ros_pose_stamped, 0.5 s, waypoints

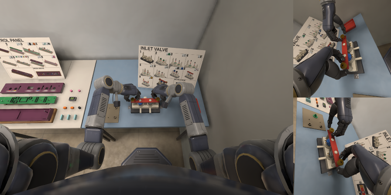R 454 -71 129, 0 0 -100, 64 76 0, 31, tips 15 23 124, 24 70 126, 6 70 126, -10 40 66, -22 40 59. L 451 85 129, 0 1 -100, -35 94 0, 31, tips 15 -24 125, 24 -70 125, 7 -70 126, -10 -41 65, -22 -39 59. Base. Head 0 62. Camera 97 0 818, 47 0 -88, 0 -100 0
right_pose: {position: {x: 0.4542, y: -0.0712, z: 0.1293}, orientation: {x: -0.343, y: -0.939, z: 0.000, w: 0.002}}
right_gripper: {position: 0.0314}
right_thumb: {thumb_x: 0.0153, thumb_y: 0.0233, thumb_z: 0.1240}
right_index: {index_x: 0.0237, index_y: 0.0698, index_z: 0.1256}
right_middle: {middle_x: 0.0064, middle_y: 0.0696, middle_z: 0.1255}
right_ring: {ring_x: -0.0099, ring_y: 0.0400, ring_z: 0.0656}
right_little: {little_x: -0.0219, little_y: 0.0398, little_z: 0.0586}
left_pose: {position: {x: 0.4510, y: 0.0853, z: 0.1293}, orientation: {x: -0.177, y: 0.984, z: 0.002, w: 0.003}}
left_gripper: {position: 0.0309}
left_thumb: {thumb_x: 0.0149, thumb_y: -0.0240, thumb_z: 0.1247}
left_index: {index_x: 0.0238, index_y: -0.0699, index_z: 0.1253}
left_middle: {middle_x: 0.0066, middle_y: -0.0700, middle_z: 0.1255}
left_ring: {ring_x: -0.0102, ring_y: -0.0409, ring_z: 0.0654}
left_little: {little_x: -0.0215, little_y: -0.0391, little_z: 0.0591}
base: {forward: 0.0000, left: 0.0000, turn_left: 0.000}
head: {pan: 0.000, tilt: 1.081}

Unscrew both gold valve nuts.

right_pose: {position: {x: 0.4541, y: -0.0698, z: 0.1285}, orientation: {x: -0.698, y: -0.717, z: 0.001, w: 0.003}}
right_gripper: {position: 0.0315}
right_thumb: {thumb_x: 0.0154, thumb_y: 0.0236, thumb_z: 0.1241}
right_index: {index_x: 0.0239, index_y: 0.0702, index_z: 0.1256}
right_middle: {middle_x: 0.0064, middle_y: 0.0687, middle_z: 0.1256}
right_ring: {ring_x: -0.0099, ring_y: 0.0402, ring_z: 0.0651}
right_little: {little_x: -0.0209, little_y: 0.0387, little_z: 0.0597}
left_pose: {position: {x: 0.4513, y: 0.0853, z: 0.1293}, orientation: {x: 0.249, y: 0.968, z: 0.001, w: 0.000}}
left_gripper: {position: 0.0314}
left_thumb: {thumb_x: 0.0150, thumb_y: -0.0235, thumb_z: 0.1237}
left_index: {index_x: 0.0243, index_y: -0.0697, index_z: 0.1254}
left_middle: {middle_x: 0.0067, middle_y: -0.0700, middle_z: 0.1255}
left_ring: {ring_x: -0.0102, ring_y: -0.0400, ring_z: 0.0656}
left_little: {little_x: -0.0212, little_y: -0.0394, little_z: 0.0592}
base: {forward: 0.0003, left: -0.0006, turn_left: -0.001}
head: {pan: -0.003, tilt: 1.080}
